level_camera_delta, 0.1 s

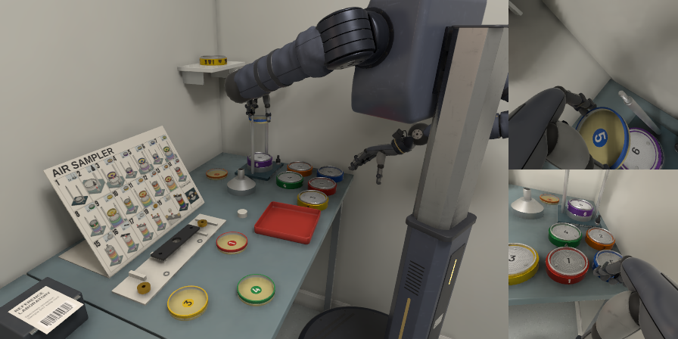R 392 485 1080, -37 92 -13, -59 -12 80, 96, tips 15 -12 123, 21 106 124, 4 106 125, -13 107 122, -28 104 102. L 19 336 1319, 0 100 -1, 71 -1 -71, 84, tips 14 4 125, 23 -96 127, 7 -93 125, -11 -43 56, -22 -41 51. Camera 572, 0 40 92, 100 1 0

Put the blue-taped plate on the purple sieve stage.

R500500500t500500500i500500500m500500500r500500500 L500557498501500500485t499490501i500501500m499509500r500500500l501501501
